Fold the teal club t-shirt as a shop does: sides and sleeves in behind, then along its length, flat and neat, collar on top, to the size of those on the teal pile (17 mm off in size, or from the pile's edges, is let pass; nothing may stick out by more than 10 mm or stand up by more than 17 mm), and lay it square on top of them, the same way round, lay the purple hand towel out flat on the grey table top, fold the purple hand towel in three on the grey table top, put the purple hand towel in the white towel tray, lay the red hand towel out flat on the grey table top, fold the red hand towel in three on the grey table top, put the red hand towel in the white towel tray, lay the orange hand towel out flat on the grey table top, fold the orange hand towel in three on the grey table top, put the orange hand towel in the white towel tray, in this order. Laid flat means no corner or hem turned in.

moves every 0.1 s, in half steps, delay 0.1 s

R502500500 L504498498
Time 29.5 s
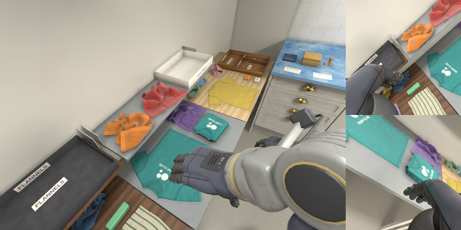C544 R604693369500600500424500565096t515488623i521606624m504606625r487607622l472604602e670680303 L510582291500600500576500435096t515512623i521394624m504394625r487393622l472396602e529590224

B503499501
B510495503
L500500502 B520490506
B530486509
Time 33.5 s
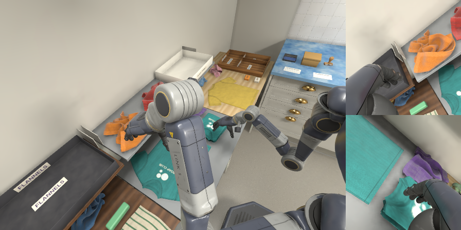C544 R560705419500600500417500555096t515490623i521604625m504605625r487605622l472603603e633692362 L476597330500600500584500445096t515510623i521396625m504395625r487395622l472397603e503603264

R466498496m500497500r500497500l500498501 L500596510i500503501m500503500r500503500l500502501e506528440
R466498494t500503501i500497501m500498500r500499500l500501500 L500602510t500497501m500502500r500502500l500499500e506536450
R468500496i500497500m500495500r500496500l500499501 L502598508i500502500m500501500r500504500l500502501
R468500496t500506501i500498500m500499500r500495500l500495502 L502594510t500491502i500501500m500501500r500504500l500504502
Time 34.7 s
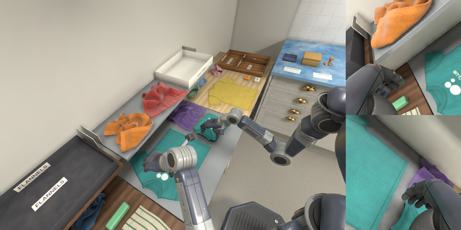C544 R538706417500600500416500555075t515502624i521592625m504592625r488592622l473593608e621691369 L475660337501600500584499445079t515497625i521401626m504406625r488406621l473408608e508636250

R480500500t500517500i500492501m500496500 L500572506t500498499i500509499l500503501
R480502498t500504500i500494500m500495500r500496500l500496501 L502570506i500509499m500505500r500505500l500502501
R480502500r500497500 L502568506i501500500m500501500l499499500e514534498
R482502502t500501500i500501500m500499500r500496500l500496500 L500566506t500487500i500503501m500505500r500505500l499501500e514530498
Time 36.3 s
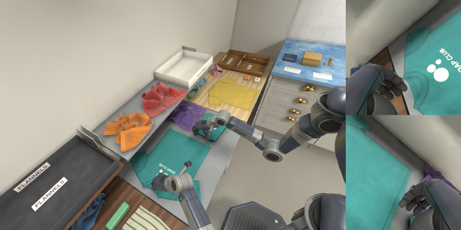C544 R526711419500600500416500555045t515518624i521577626m504579625r488578622l473579609e613688373 L473709341500600500583500445042t515480624i521423625m504423625r488422622l472420610e520660251

R496520504m500497500l500499500 L500534502t500502500i500501500
R496524502t500501500r500498500l500498500 L500534502t500501500i500502500m500502500l500500499
R496524504t500503500i500498500m500499500 L500532502r500501500l500501500
R498526502t500501500i500499500m500499500 L498528500t500499500r500502500
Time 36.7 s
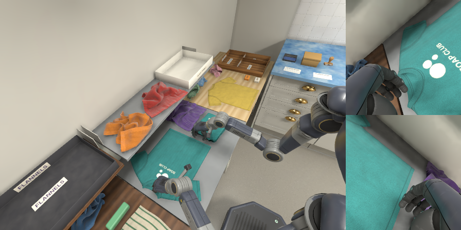C544 R524717420500600500416500555041t515519624i521575626m504576625r488576622l472578609e613688373 L472717341500600500583500445042t515482624i521425625m504425625r488424622l472422609e521663252

R498526502t500503500i500498500m500499500r500499500l500499500 L500526500t500497500i500501500l500502500
R500526502t499500500i500499500m500498500 L500524502t500500501l501500500
R502518502 L500516500t500500501l500501500
R502506500t500499500 Lt500501500
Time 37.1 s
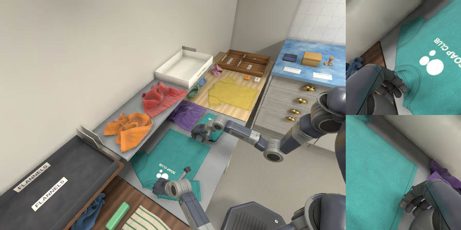C544 R524722421500600500416500555039t515520624i521574625m504574625r488575622l472577609e614689372 L472722342500600500583500445041t515481625i521425625m504425625r488425622l473423609e523665253

hold
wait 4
R502498500 L504496500
hold
hold
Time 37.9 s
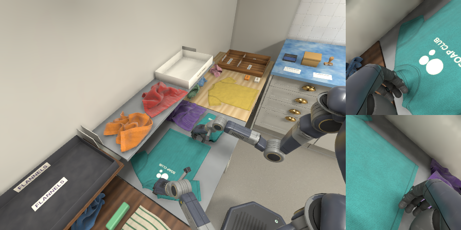C544 R524722420500600500416500555040t515519624i521574625m504574625r488575622l472577609e614689372 L472722342500600500583500445041t515481624i521425625m504425625r488425622l472423609e523665253

R506510500 L504512498t500499500i500501500m500501500e498498502
R508524498t500501500i500499500r500499500l500499500 L506524498m499500500r500501500l500501500
R510528498m500499500 L506528498t500494500i500503500m500501500
R508526498m499500500r500499500l500499500 L506526498t500499500i501500500
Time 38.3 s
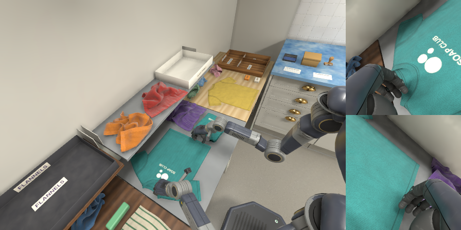C544 R525726420500600500416500555039t515520624i521573625m504574625r488574622l472576609e615689371 L473726341500600500584500445038t515479624i521427625m504426625r488426622l472424609e524666253

R506522498t500501500m500499500 L506522496t500496499i500502500m500502500
R506522498i500499500r500499500l500499500 L506520496t500501500i500501500r500501500l500501500
R506518498t500505499i500497499 L504516498i500501500
R504514500t500501500i500499500m500499500 L502514500
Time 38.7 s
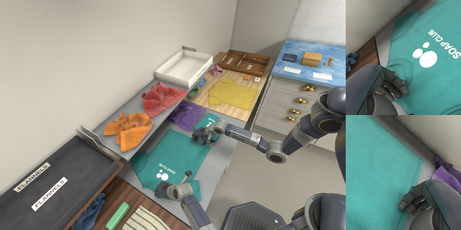C544 R526730420500600500416500555037t515521624i521572625m504573625r488574622l472575609e617690371 L473730341500600500584500445035t515477624i521428625m504427625r488427622l472424609e525668254

R502512500 L502512500
R502510500 L502510500
R502508500i500501500 L502508500
R502508500 L502508500
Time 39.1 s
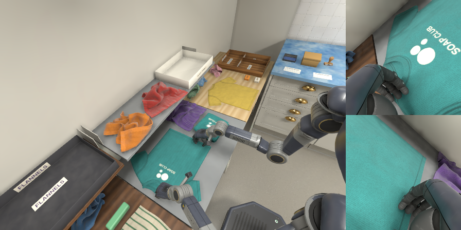C544 R526733420500600500416500555035t515522624i521572625m504572625r488573622l472575609e617690370 L473733341500600500584500445035t515478624i521428625m504428625r488427622l472425609e526669254

R502506498 L502506500
R502504498
L502500500
R502500500
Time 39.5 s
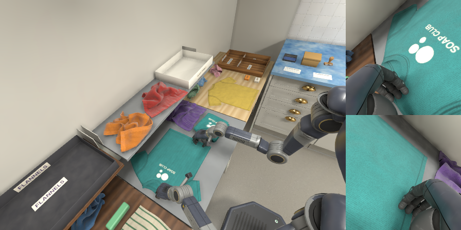C544 R526734420500600500416500555036t515522624i521572625m504572625r488573622l472575609e617690370 L473734341500600500584500445035t515478624i521428625m504428625r488427622l472425609e526669255

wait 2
R502502500 L502500500i500499500
Ri501500500 L504502500
R502504500 L504504502
L504504502
hold
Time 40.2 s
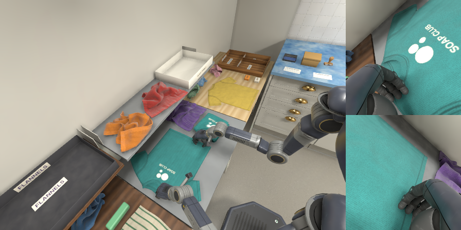C544 R526735420500600500417500555036t515521624i521572625m504572625r488573622l472575609e617690370 L473735341499600500584501445036t515479624i521428625m504428625r488427622l472425609e526669255

hold
Lt500501500
hold
Rt500502500i500498500m500499500r500498500l500498500 Lt500499500i500501500m500501500r500502500l500502500
Rt500506499r500494500l500494500 Lt501494499i500502500r500506500l500506500
Rt501512497i499494499m500497499 Lt501488497i500505499m500503499
Rt501516496i499492498m500496499r500495500l500496500 Lt501483496i500508498m500504499
Rt501513497m500496499l500497500 Lt501486497i500508499r500502500l501502500
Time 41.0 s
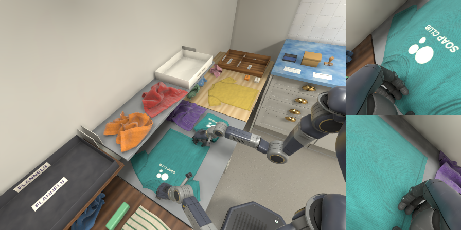C544 R526735420500600500416500555021t516532622i521567624m504569624r488567622l472569609e617690371 L473735341499600500584501445021t516468622i521433624m504431624r488433622l472430609e526669255

Rt501510498i500494499m500496500r500498500 Lt501488497i500507499m500504500r500502500l501502500
R504502498t501507499i500495500m500496500r500498500l500497500 Lt501492498i500506499m500504500r500503500l500503500
Rt500506499i500495500m500496500r500497500l500497500 Lt500496499m500504500r500504500l500504500
Rt500502500r499496500l500496500 Lt499502501i500502500r500504500l500504500
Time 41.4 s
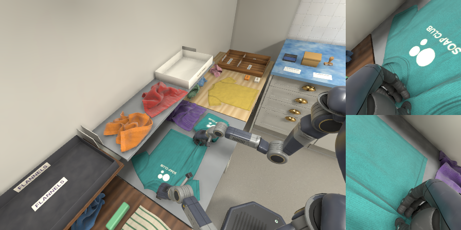C544 R526735420500600500416500555006t517542620i521561624m504564624r488564622l472566609e617690370 L474735341500600500584500445003t517456619i521440623m504436624r488436622l472434609e526670255

Rt499499501i500498500r499496500l501496500 Lt499504502i500500501r500504500l500504500
Rt499496502m500499501r500496500l501496500 Lt499505502i500499501m500500501
Rt500498501 Lt500500501i500501500m500501500
Rm500499500r500498500l500498500 Lt500497499i500502499m500502500r500501500l500501500
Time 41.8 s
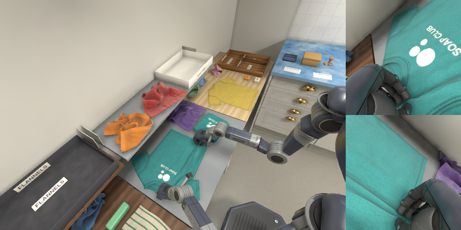C544 R526735420500600500416500555007t516539622i520560624m504562624r488560622l473561609e617690370 L474735341500600500584500445007t516460621i521440624m504437624r488440622l472438609e526669255

Rt500503499i500497500m500498500r500498500 Lt501491497i500505499m500504500r499501500l500502500
Rt500507498i500495499m500497499 Lt501490496i500506498m500504499r499502500
Rt501513495i500492498m500496499l500499500 Lt502485493i499509497m500505498
Rt502517492i500489496m500494498r500499500 Lt502483492i499511496m500505498r500502500l500501500
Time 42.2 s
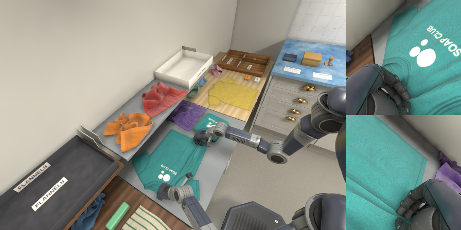C544 R526735420500600500416500555002t516542621i521559624m504559624r488558622l473560609e617690370 L474735341500600500584500445000t516456620i521442623m504441623r487442622l472439609e526669255

Rt503522489i499485494m500493498r500499500l500498500 Lt503478489i499514495m501506498
Rr500498500 Lt503477488i500515495m501507498l500501500
Rt503522489i499483494m500494498 Lt503476487i500516494r500501500l500502500
Rt504523488i500482493m500493497r500498500l500498500 Lt503475487i499517494m500507498r500502500
